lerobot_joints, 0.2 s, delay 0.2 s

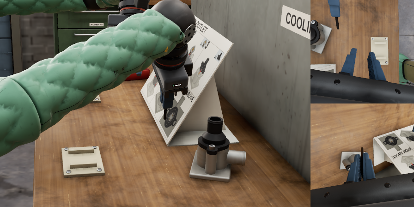R joints 74 79 -62 115 110 -79 34, 660 -423 184, 14 47 -87, -5 88 47, 6. L joints 92 8 -78 100 -80 74 -13, 607 -309 219, -13 -45 -88, -96 27 0, 26. Torso joints 581. Base. Camera 367 -1386 543, 25 90 -34, 97 -26 4
{"right_j1.pos": 74.3, "right_j2.pos": 79.3, "right_j3.pos": -61.9, "right_j4.pos": 115.2, "right_j5.pos": 110.5, "right_j6.pos": -79.1, "right_j7.pos": 34.4, "right_grip.pos": 5, "left_j1.pos": 92.3, "left_j2.pos": 7.9, "left_j3.pos": -78.5, "left_j4.pos": 100.1, "left_j5.pos": -79.7, "left_j6.pos": 73.9, "left_j7.pos": -13.1, "left_grip.pos": 23, "t1.pos": 581.4, "forward.pos": 0.0, "left.pos": 0.0, "turn_left.pos": 0.0}

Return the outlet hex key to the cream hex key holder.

{"right_j1.pos": 67.7, "right_j2.pos": 92.0, "right_j3.pos": -62.7, "right_j4.pos": 119.6, "right_j5.pos": 125.9, "right_j6.pos": -64.9, "right_j7.pos": 35.0, "right_grip.pos": 0, "left_j1.pos": 84.7, "left_j2.pos": 4.5, "left_j3.pos": -75.8, "left_j4.pos": 97.0, "left_j5.pos": -83.0, "left_j6.pos": 61.5, "left_j7.pos": -15.2, "left_grip.pos": 23, "t1.pos": 581.5, "forward.pos": 0.0, "left.pos": -0.1, "turn_left.pos": 0.0}
